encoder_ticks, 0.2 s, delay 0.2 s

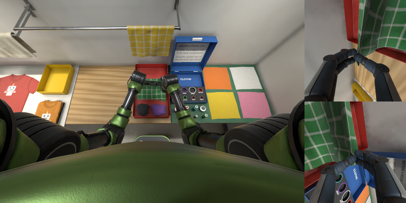R joints -16 2 92 5 -84 17, 585 -81 190, 74 9 -66, 67 -11 74, 0, tips 0 -6 142, 12 7 144, -12 7 144. L joints -20 4 94 -10 -93 19, 586 107 216, 74 9 -66, -67 11 -73, 0, tips 0 6 142, 12 -5 145, -12 -5 144. Torso joints 816. Base. Head 0 69. Camera 91 0 1015, 36 0 -93, 0 -100 0
1862,2076,3089,2110,1096,2243,0,0,-6,142,12,7,144,-12,7,144,1817,2096,3116,1929,987,2259,0,0,6,142,12,-5,145,-12,-5,144,816,0,0,2048,2048,2830

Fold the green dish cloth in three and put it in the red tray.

1863,2076,3089,2110,1095,2243,0,0,3,137,12,-1,140,-12,-3,140,1817,2096,3117,1929,987,2258,0,0,-6,136,12,4,140,-12,4,140,816,0,0,2048,2050,2828
